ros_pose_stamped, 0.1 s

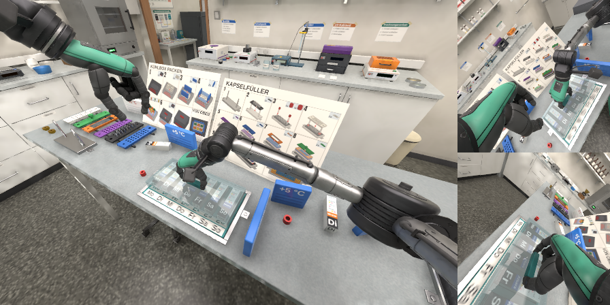R 446 133 933, 1 1 -100, 43 90 1, 35, tips 14 13 124, 14 81 125, 6 45 63, -10 43 56, -22 42 51. L 444 232 1174, 0 -1 -100, -65 76 0, 18, tips 15 -24 125, 15 -70 126, 6 -43 74, -10 -40 66, -21 -39 60. Base. Head 3 36. Camera 124 3 1341, 75 4 -65, 5 -100 -1
right_pose: {position: {x: 0.4455, y: 0.1332, z: 0.9332}, orientation: {x: 0.220, y: 0.975, z: 0.004, w: 0.004}}
right_gripper: {position: 0.0351}
right_thumb: {thumb_x: 0.0142, thumb_y: 0.0130, thumb_z: 0.1237}
right_index: {index_x: 0.0143, index_y: 0.0811, index_z: 0.1251}
right_middle: {middle_x: 0.0062, middle_y: 0.0453, middle_z: 0.0630}
right_ring: {ring_x: -0.0101, ring_y: 0.0433, ring_z: 0.0558}
right_little: {little_x: -0.0218, little_y: 0.0416, little_z: 0.0513}
left_pose: {position: {x: 0.4439, y: 0.2317, z: 1.1743}, orientation: {x: 0.345, y: -0.939, z: 0.002, w: 0.002}}
left_gripper: {position: 0.0175}
left_thumb: {thumb_x: 0.0148, thumb_y: -0.0241, thumb_z: 0.1247}
left_index: {index_x: 0.0147, index_y: -0.0698, index_z: 0.1256}
left_middle: {middle_x: 0.0065, middle_y: -0.0433, middle_z: 0.0743}
left_ring: {ring_x: -0.0099, ring_y: -0.0399, ring_z: 0.0657}
left_little: {little_x: -0.0213, little_y: -0.0386, little_z: 0.0598}
base: {forward: 0.0000, left: 0.0000, turn_left: 0.000}
head: {pan: 0.051, tilt: 0.627}

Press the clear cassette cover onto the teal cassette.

right_pose: {position: {x: 0.4455, y: 0.1322, z: 0.9268}, orientation: {x: 0.220, y: 0.975, z: 0.000, w: 0.001}}
right_gripper: {position: 0.0203}
right_thumb: {thumb_x: 0.0171, thumb_y: 0.0508, thumb_z: 0.1143}
right_index: {index_x: 0.0191, index_y: 0.0444, index_z: 0.1154}
right_middle: {middle_x: 0.0062, middle_y: 0.0445, middle_z: 0.0626}
right_ring: {ring_x: -0.0103, ring_y: 0.0435, ring_z: 0.0554}
right_little: {little_x: -0.0213, little_y: 0.0412, little_z: 0.0517}
left_pose: {position: {x: 0.4464, y: 0.2325, z: 1.1737}, orientation: {x: 0.345, y: -0.939, z: 0.002, w: 0.003}}
left_gripper: {position: 0.0171}
left_thumb: {thumb_x: 0.0145, thumb_y: -0.0236, thumb_z: 0.1247}
left_index: {index_x: 0.0145, index_y: -0.0697, index_z: 0.1256}
left_middle: {middle_x: 0.0063, middle_y: -0.0438, middle_z: 0.0740}
left_ring: {ring_x: -0.0100, ring_y: -0.0407, ring_z: 0.0649}
left_little: {little_x: -0.0209, little_y: -0.0391, little_z: 0.0595}
